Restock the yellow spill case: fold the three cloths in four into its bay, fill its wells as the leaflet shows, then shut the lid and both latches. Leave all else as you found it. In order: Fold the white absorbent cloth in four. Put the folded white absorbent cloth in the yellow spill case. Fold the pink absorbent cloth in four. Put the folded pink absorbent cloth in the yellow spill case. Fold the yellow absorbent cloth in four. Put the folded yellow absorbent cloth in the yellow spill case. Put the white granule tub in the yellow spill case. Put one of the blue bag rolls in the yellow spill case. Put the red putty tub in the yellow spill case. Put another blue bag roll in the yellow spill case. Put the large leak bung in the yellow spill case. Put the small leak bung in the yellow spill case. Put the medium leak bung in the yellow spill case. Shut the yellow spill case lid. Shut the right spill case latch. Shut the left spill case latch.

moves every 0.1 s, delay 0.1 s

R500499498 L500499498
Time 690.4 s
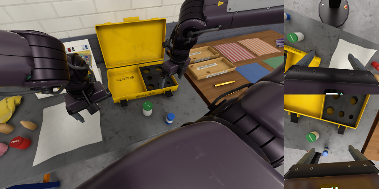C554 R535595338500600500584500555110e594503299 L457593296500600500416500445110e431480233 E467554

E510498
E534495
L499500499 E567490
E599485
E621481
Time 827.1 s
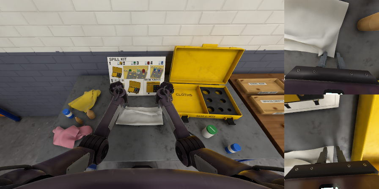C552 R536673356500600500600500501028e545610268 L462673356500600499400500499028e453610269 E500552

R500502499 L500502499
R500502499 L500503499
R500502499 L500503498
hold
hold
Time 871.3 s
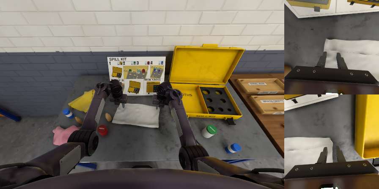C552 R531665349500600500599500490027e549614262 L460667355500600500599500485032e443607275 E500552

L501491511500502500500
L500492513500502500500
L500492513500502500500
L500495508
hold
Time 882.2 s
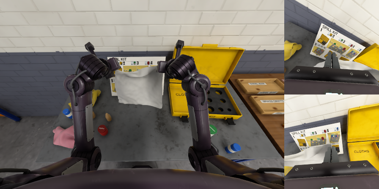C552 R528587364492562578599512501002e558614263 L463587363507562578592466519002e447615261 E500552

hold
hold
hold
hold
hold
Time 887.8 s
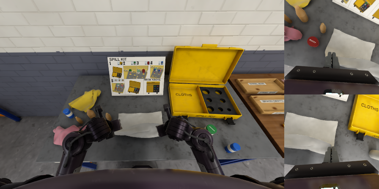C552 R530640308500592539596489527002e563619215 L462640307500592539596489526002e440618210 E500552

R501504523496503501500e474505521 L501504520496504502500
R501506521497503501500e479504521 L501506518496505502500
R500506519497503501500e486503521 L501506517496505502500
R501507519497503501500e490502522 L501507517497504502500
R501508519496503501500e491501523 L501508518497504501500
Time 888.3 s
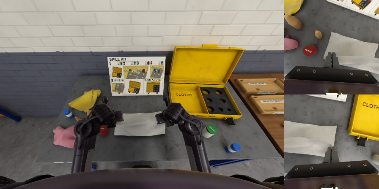C552 R531643320500595532597493522002e552621226 L462643317500595532598494518002e449620222 E500552

R500510519495504501500e493501524 L501510518495505501500
R501512520495506501500e495500526 L501512518494505501500
R501516520494506501500e498499526 L501516518494504501500
R501519519494506501500e500498526 L501518518494504501500
R501520518494507501500e501497525 L500520517494505501500
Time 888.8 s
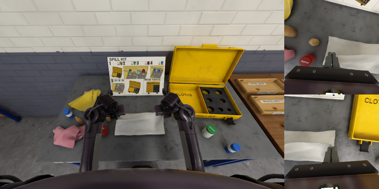C552 R531651331500598521599497513002e549621239 L463651328500598521599498510002e453621236 E500552

R501520517494507501500 L500521515494505501500
R501520515494506501500 L500520513494505501500
R501519513495506501500 L500519511494504501500
R501518510495504501500 L500518510495503501500
R501518508496501501500 L501518508496501500500
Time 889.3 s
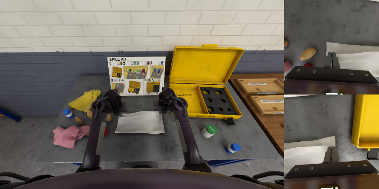C552 R531662340501600510600499501002e550619250 L463662336500600509600500501002e450619247 E500552

R501518508496500500500 L501518507496500500500
R501517507496500500500 L501517506496500500500
R500513504496500500500 L501513505497500500500
R500509502497500500533 L501509502497500499533
R500504500498500500500
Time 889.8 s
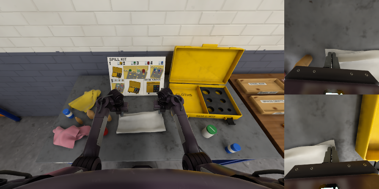C552 R532672344500600501600500501002e551616257 L464672340500600501600500501002e448617254 E500552

L500500499499500500500
hold
hold
hold
hold
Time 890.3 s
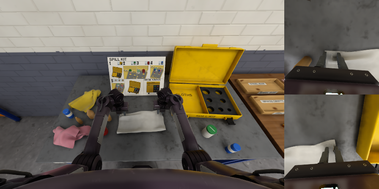C552 R532672344500600500600500501033e551616258 L463672340500600499600500501035e448617255 E500552

hold
R500498499 L500499498501500500500
R500497499501500500500 L500498499
R500496500503500500500 L500496500502500500500
R501494499503500500500 L500493500503500500500
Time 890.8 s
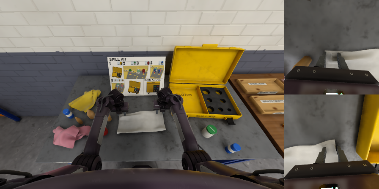C552 R532672344500600501600500501035e552617257 L464672340500600500600500501035e448618254 E500552

R501491499503500500500 L500490499503500500500
R500487499 L499487499503500500500
R501485499502500500500 L499485498503500500500
R501483499503500500500 L499483498502500500500
R501482498503500500500 L499482499502500500500
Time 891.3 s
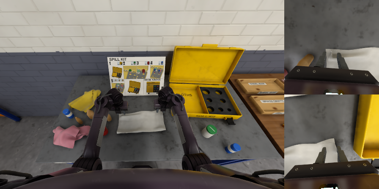C552 R532666344500600506600500501035e551617254 L463665340500600506600500501035e450618251 E500552

R500488499 L500488499
R500496499
hold
hold
hold
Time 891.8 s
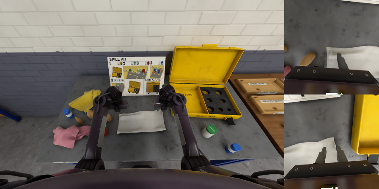C552 R532662344500600508600500501035e550618254 L463662340500600507600500501035e451618251 E500552

hold
R497497481504500500503 L502501502501500500503
R493495464508500500504 L505504506501500500504
R491496458509500500500 L507504505
R489496461509500500506 L509503504501500500506
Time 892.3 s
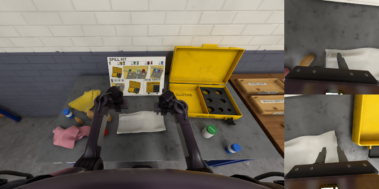C552 R530660332500598517600499501039e554621239 L465663342500600508600500501035e450618253 E500552

R488498465509500501500 L511504504
R488498469508500501500 L512505504
R486498474508500500500 L513504504
R484499479509500500504 L514503502501500500504
R484499485509500501500 L514503501
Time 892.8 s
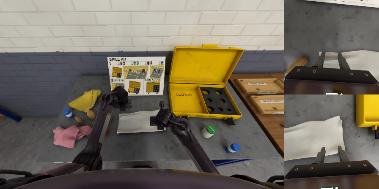C552 R522659316500594534600499501045e578618230 L472666345500600509600500501045e448617256 E500552

R484499490508500501500 L515503500
R481501494 L519502498499500500500
R477503497501500500503 L523502497498500500500
R472505497 L527502495497500499500
R470507497 L530502493497500499504
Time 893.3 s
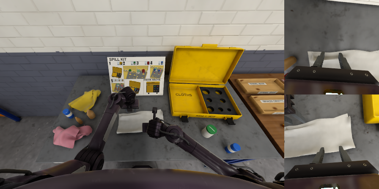C552 R511661313500591541600500501048e587614243 L483668344500600506600500501045e451615259 E500552

R471509497 L531501492497500500500
R474509498 L528501493497500500500
R484505499 L516500496
L505500498e502495509
Le500494512
